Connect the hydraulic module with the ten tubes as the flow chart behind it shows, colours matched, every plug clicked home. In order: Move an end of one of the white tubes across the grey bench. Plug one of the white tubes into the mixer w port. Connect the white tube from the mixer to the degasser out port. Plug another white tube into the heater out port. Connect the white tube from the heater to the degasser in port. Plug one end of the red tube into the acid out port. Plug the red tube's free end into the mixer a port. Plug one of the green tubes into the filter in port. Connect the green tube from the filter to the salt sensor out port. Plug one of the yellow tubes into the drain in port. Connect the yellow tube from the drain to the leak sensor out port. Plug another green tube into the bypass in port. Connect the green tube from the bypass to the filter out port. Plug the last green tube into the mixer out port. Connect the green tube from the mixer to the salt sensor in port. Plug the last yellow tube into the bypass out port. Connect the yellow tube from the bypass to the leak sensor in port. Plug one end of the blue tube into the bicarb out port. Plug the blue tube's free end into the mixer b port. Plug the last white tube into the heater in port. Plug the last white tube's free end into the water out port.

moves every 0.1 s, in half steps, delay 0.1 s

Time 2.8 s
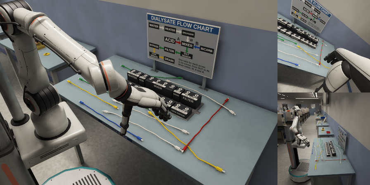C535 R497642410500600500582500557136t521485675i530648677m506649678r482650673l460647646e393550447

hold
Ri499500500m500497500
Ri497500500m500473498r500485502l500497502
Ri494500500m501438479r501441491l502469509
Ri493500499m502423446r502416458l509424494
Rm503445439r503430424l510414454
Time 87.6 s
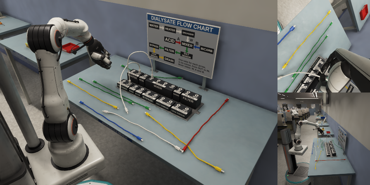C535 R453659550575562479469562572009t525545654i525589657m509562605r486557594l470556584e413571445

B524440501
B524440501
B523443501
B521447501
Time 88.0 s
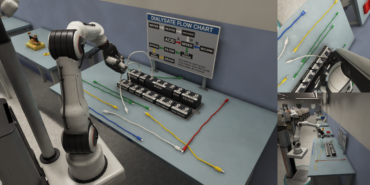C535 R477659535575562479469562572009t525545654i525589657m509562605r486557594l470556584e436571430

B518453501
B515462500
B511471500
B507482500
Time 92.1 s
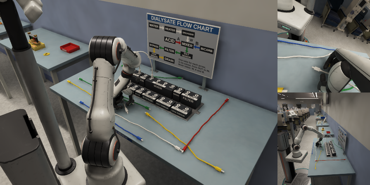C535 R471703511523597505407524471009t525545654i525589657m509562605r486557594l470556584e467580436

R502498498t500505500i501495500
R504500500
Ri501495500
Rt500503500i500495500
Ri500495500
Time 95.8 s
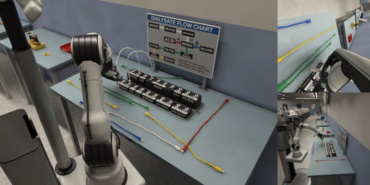C535 R460680552561575527431534564000t526556655i527574657m510564589r486561579l469559572e455574425

R497488536522518497500
R499488536522518497500
R501490532522516497500
R503492530524516499500
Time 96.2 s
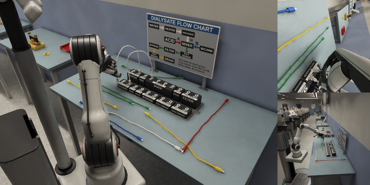C535 R460678560566570528442524577000t526556655i527574657m510564589r486561579l469559572e453576428

R503492528526516499500
R505494528528518499500
R509494528530518499500
R519496529532518499500
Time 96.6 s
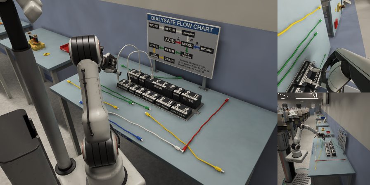C535 R461676567570564531453509588000t526556655i527574657m510564589r486561579l469559572e451577432

R529498527534518497500
R531506521530514497500
R528514515524510499500
R518516506514506498500
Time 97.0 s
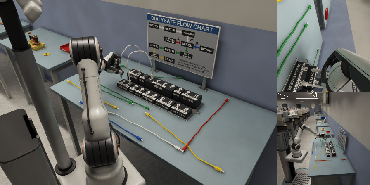C535 R467676573575557535465489593000t526556655i527574657m510564589r486561579l469559572e450581437

R510514500506502498500
R504508498
hold
hold
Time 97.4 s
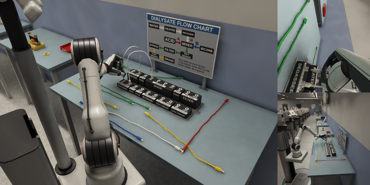C535 R469679574576554536467483593000t526556655i527574657m510564589r486561579l469559572e449583440

R504506498504500498500
R504514500508500498500
R502520500506500498500
R502518498
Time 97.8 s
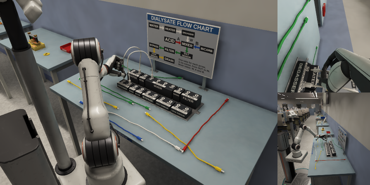C535 R470681575576552538467481593000t526556655i527574657m510564589r486561579l469559572e449583441

R500514498
R500512498
R500508498
hold
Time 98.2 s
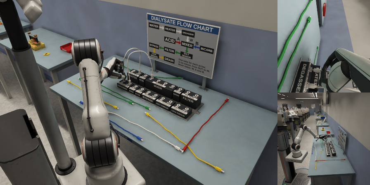C535 R470684575577551538467480592000t526556655i527574657m510564589r486561579l469559572e449585444

hold
R502492498
R502482498
R502484498
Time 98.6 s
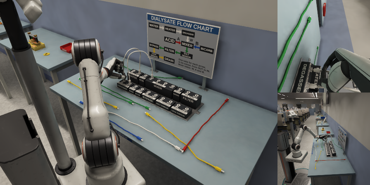C535 R470684575577552538467480592000t526556655i527574657m510564589r486561579l469559572e449585443

R500490498
R500494498
hold
hold
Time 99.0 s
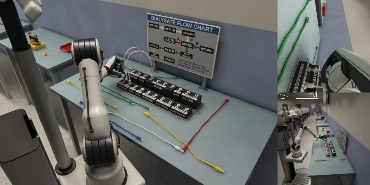C535 R470682575577552538467480592000t526556655i527574657m510564589r486561579l469559572e449584442

hold
R500498498502500500500
R498496498
R498500498502500502500
R500504498
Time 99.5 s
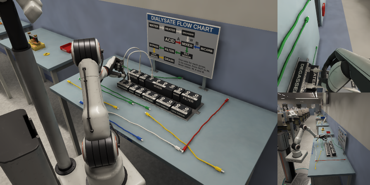C535 R470682575577551539467480592000t526556655i527574657m510564589r486561579l469559572e449584442

R502510498
R500510498
R500506498
hold
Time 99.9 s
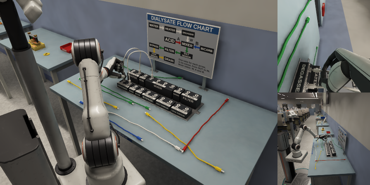C535 R469684575576552539467479592000t526556655i527574657m510564589r486561579l469559572e449585443

hold
R500506498
R500512498
R502516498
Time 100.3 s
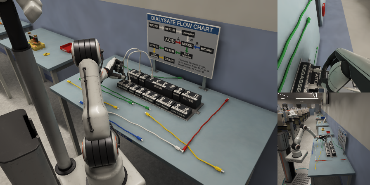C535 R469684575576552539467479592000t526556654i527574657m510564589r486561579l469559572e449585444

R502518496
R502520496
R502520496
R502526496
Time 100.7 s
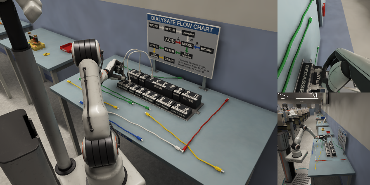C535 R469686575576552539467478592000t525556654i527574656m510564589r486561579l469559572e448586445

R502530496t502515493i503484491
R504532496t502512495i502486493m500500501r500500501l501500501
R504536494t502509496i502489494m500500502r500499502l501499502
R504538494t501506498i499491496m500499503r500499503l501499503
